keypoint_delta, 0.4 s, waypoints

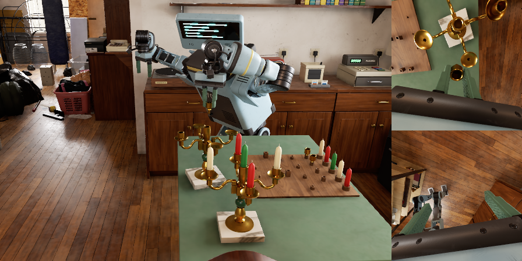R -296 468 2028, 0 100 0, -63 0 78, 110. L 58 418 1298, -2 100 -4, -96 -1 29, 25. Base. Camera 702, 0 38 93, 100 -1 0

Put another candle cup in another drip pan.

R501501500 L460525510523500493477500507 B500500500
